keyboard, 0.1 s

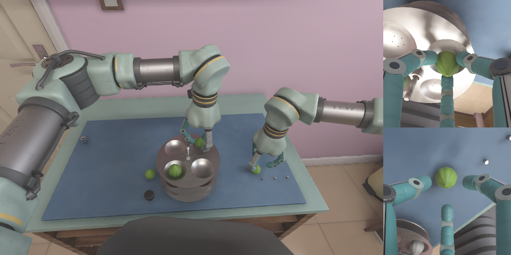R 225 525 347, 0 100 1, 19 1 -98, 46, tips 0 -31 146, 27 16 147, -27 16 147. L 25 435 360, -4 100 -4, 64 6 76, 29, tips 0 22 147, 20 -11 146, -20 -11 147. Base. Camera 598, 0 72 69, 100 0 0

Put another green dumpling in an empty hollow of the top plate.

R> x1 L> x14 thumb 0 2 1 index 3 -1 1 middle -3 -1 2
